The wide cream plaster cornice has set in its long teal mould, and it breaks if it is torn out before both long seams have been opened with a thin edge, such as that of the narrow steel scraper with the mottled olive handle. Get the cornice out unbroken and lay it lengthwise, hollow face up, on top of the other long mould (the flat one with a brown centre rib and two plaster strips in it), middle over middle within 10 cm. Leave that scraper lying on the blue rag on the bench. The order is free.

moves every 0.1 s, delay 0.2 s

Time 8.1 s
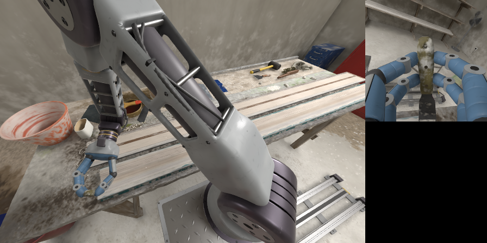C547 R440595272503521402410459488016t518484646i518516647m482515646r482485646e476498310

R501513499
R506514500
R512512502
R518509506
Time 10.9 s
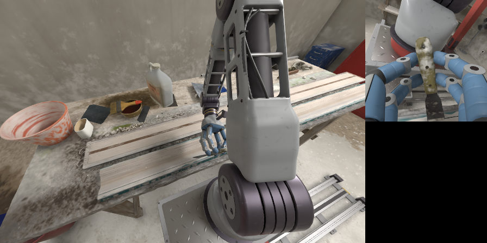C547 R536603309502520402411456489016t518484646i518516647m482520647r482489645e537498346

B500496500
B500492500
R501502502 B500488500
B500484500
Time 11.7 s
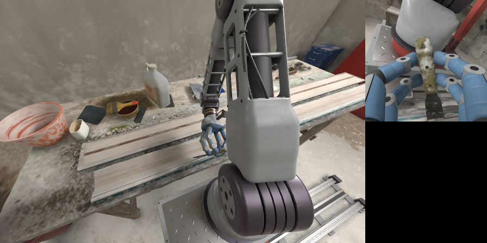C547 R536602309503521402411457488016t518484646i518516647m482520647r482489645e536498346

B500464500
Ri499460476m499457474r499530483 B500460500
Ri499460476m499457474r499530483 B500455500
Ri499460476m499457474r499530483 B500451500
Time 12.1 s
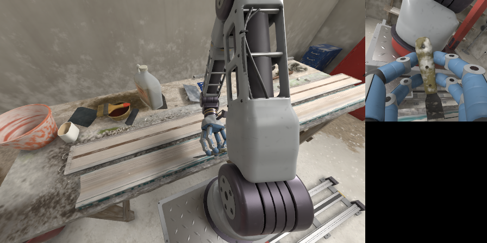C547 R536603309503521402411456488016t518484646i518516647m482520647r482489645e536498346

Ri499460476m499457474r499530483 B499448500
Ri499460476m499456474r499530483 B499446500
Ri499460476m499457474r499530483 B500443500
Ri499460475m499457473r499530483 B500440500
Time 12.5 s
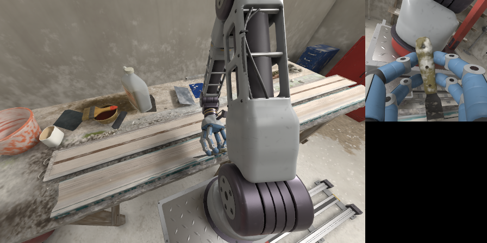C547 R536602309503521402411456488016t518484646i518516647m482520647r482489645e536498346

Ri499460475m499456473r499530483 B499436500
Ri499460475m499456473r498530483 B499434500
Ri499460475m499456473r498530483 B499432500
Ri499460475m499456473r498530483 B499430500
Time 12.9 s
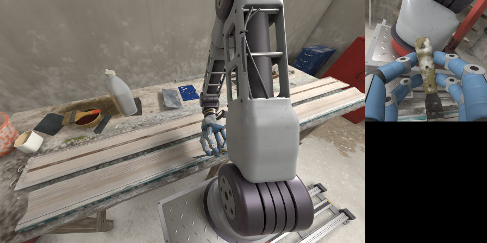C547 R536602309503521402411456488016t518484646i518516647m482520647r482489645e537498346

Ri499460475m499456473r498529483 B500427500
Ri498460475m499456473r498529483 B500425500
Ri498460475m499456473r498529483 B499424501
Ri498460476m498456473r498529484 B499423501
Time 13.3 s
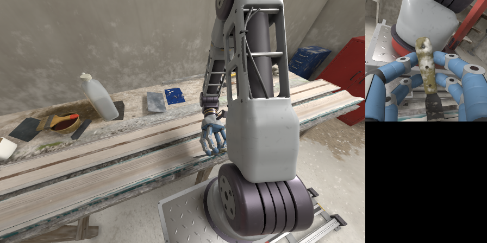C547 R536602309503521402411456488016t518484646i518516647m482520647r482489645e536498346

Ri498460476m498456473r498529484 B499422500
Ri498460476m498456473r498529484 B499421500
Ri498460476m498456473r498529484 B499421500
Ri498460476m498456473r498529484 B499420500
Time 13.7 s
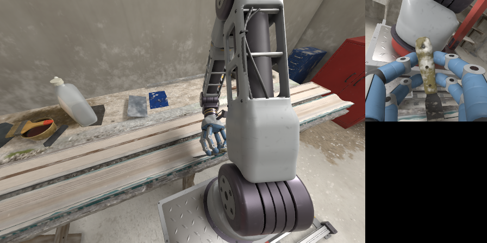C547 R536602309503521402411456488016t518484646i518516647m482520647r482489645e536498346

Ri498460476m498456473r498529484 B499420500
Ri498460476m498456473r498529484 B500420500
Ri498460476m498456473r498529484 B499421500
Ri498460476m498456473r498529484 B499421500
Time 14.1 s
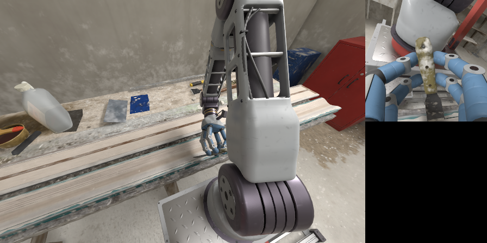C547 R536603309503521402411456488016t518484646i518516647m482520647r482489645e536498346

Ri498460476m498456473r498529484 B499422500
Ri498460475m498456473r498529484 B499422500
Ri498461475m498456472r498529484 B499424500
Ri498460476m498456473r498529484 B500425500
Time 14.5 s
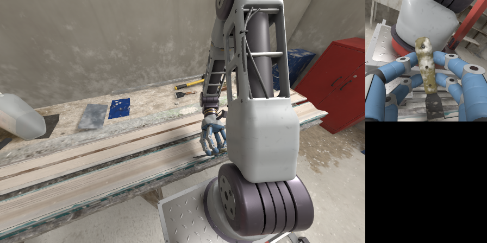C547 R536603308503521402411456488016t518484646i518515647m482520647r482489645e536498346

Ri498461475m498456472r498529484 B499427500
Ri498460475m498456472r498529484 B499429500
Ri498461475m498456472r498529484 B499432500
Ri498460475m498456472r498529484 B499434500
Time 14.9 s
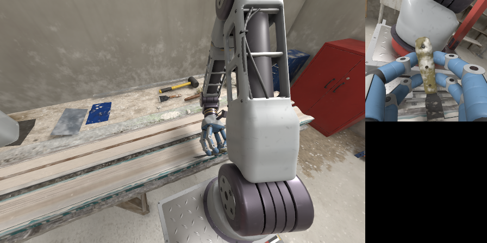C547 R536602308503521402411456488016t518484646i518515647m482520647r482488645e536498346

Ri498461475m498456472r498529484 B500436500
Ri498460475m498456472r498529484 B500438500
Ri498461475m498456472r498529484 B499442500
Ri498461476m498456473r498529485 B499445500
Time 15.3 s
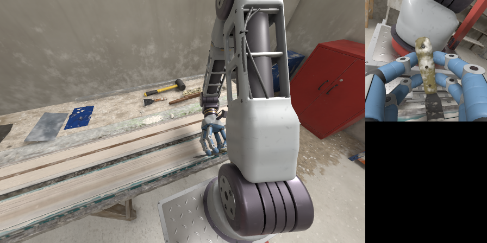C547 R536602309503521402411456488016t518484646i518515647m482519647r482488645e536498346

Ri498461475m498456472r498529484 B500448501
Ri498461475m498456472r498529484 B500451501
Ri498461475m498456472r498529484 B499455500
Ri498461475m498456472r498529484 B499459500
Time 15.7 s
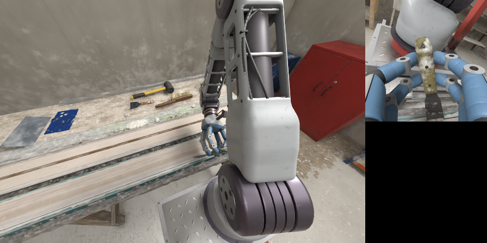C547 R536602309503521402411456488016t518484646i518515647m482519647r482488646e536498346

Ri498461475m498456472r498529484 B500462500
Ri498461475m498456472r498529484 B500466500
Ri498461475m498456472r498529484 B499470500
Ri498461475m498456472r498529484 B499474500
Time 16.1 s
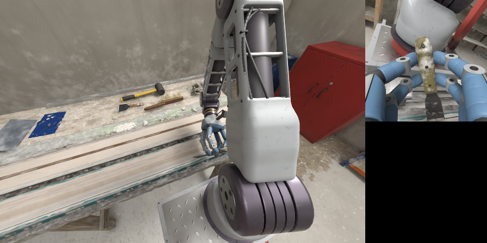C547 R536602309503521402411456488016t518484646i518515647m482519647r482488646e536498346

Ri498461475m498456472r498529484 B500478500
Ri498461475m498456472r498529484 B500482500
Ri498461475m498456472r498529484 B500488500
Ri498461475m498456472r498529484
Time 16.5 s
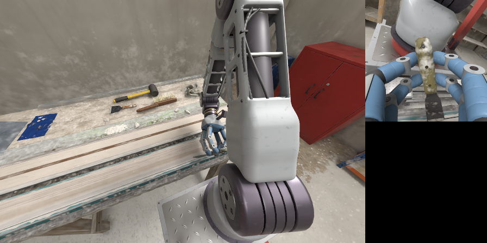C547 R536603309503521402411456488016t518484646i518515647m482519647r482488646e536498346

Ri498461475m498456472r497529484
Ri498461476m498456472r497528485
Ri498461475m498456472r497529484
Ri498461475m498456472r497529484
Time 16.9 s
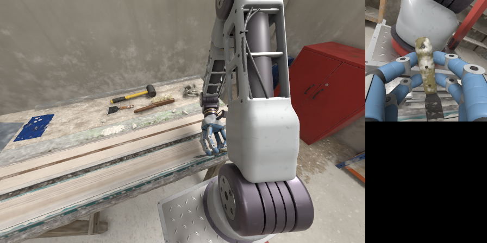C547 R536602309503521402411456488016t518484646i518515647m482519647r482488646e536498346

Ri498461475m498456472r497529484
Ri498461476m498456472r497529485
Ri498461476m498456472r497529485
Ri498461476m498456472r497529485
Ri498461476m498456472r497529485
Ri498461476m498456472r497529485
Ri498461476m498456472r497529485
R502500501500500500500i497461476m498456472r497529485
R511500504500500499500i497461476m498456472r497529485
R523501508500500496500i497461475m498457472r497529484
R537502513i497461476m498457473r497530484
R546501517i497461476m498457473r497530484
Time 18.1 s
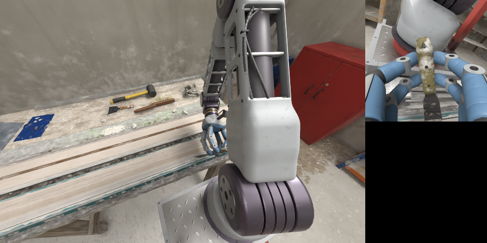C547 R538602309503521402411455488016t518484646i518515647m482518646r482487646e538497346

R550501519i497461475m498457472r497529484
R550501519i497461475m498457472r497529484
R551501519i497461475m498457472r497529484
R551501519i497461475m498457472r497529484
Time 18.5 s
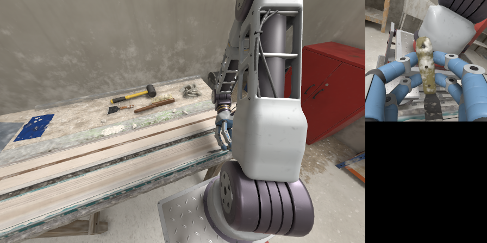C547 R554602315503521402411457488016t518484646i518515647m482519646r482488646e550499347

R551501519i497461475m498457472r497530484
R551501519i497461475m498457472r497529484
R551501519i497461475m497457472r497530484
R551501519i497461475m497457472r497530484
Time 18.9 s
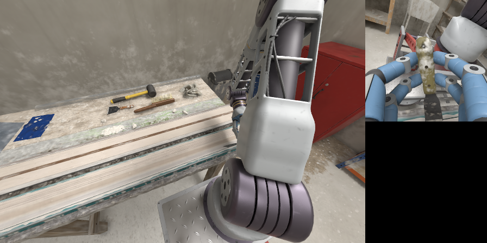C547 R574602323503521402411457488016t518484646i518515647m482519646r482488646e563502347

R551501519i497461475m497457472r497530484
R551501519i497461475m497457472r497530484
R551501519i497461475m497457472r497529484
R551501519i497461475m497457472r497530484
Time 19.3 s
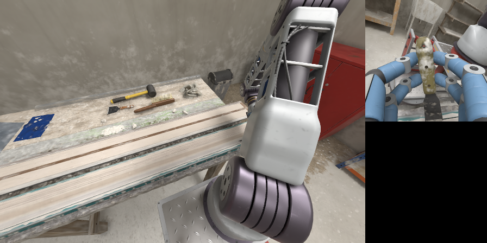C547 R595602331503521402411457488016t518484646i518515647m482519646r482488646e575507348

R551501518i497461475m497457472r497530484
R549501517i497461475m497457472r497530484
R540501514i497461475m497457472r497530484
R529500511i497461475m497457472r497530484
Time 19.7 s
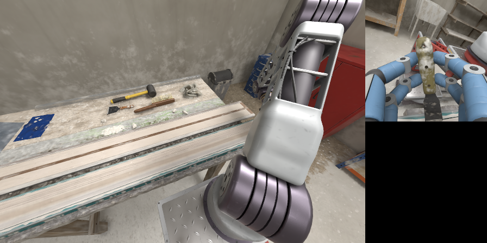C547 R615602339503521402411457488016t518484646i518515647m482519646r482488646e586515348

R516500506i497461475m497457472r497530484
Ri497461475m497457472r497530484
Ri497461475m497457472r497530484
Ri497461475m497457472r497530484
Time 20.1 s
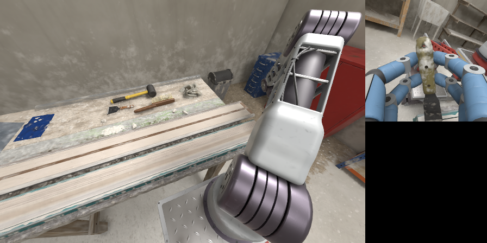C547 R627602344503521402411457488016t518484646i518515647m482518646r482487646e591521348

Ri497461475m497457472r497530484
R499496501500500496500i497461475m497457472r497530484
R497490503501499495500i497461475m497457472r497530484
R494483504502497494500i497460475m497458473r497531483
R491481506502496492500t501525488i497465480m497463478r497530485
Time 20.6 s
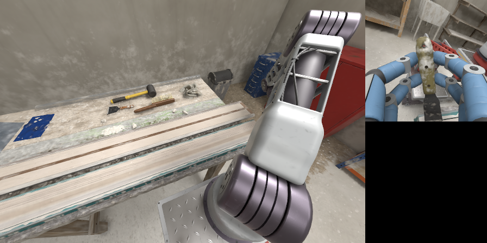C547 R627602344503521402410458488016t518484646i518516647m482518646r482487646e591520348

R486482509503494488500t501521491i497471486m497470484r497524490
R481487512505492485500i497471486m497470484r497524490
R477492514506490483500i497471485m497470483r497525489
R475496515506490481500t500524488i497468483m497467481r497529486
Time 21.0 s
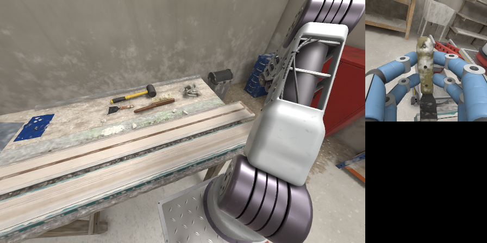C547 R624595346512524404407469481016t519483647i518515646m482516646r482484647e585513347

R474498515507489481500t500527486i497465480m497464478r497533483
R475500514507489481500t500522490i497472486m497470484r497525489
R475501513507490481500i497472486m497470484r497525489
R475503513507490481500i497472486m497470484r497525488
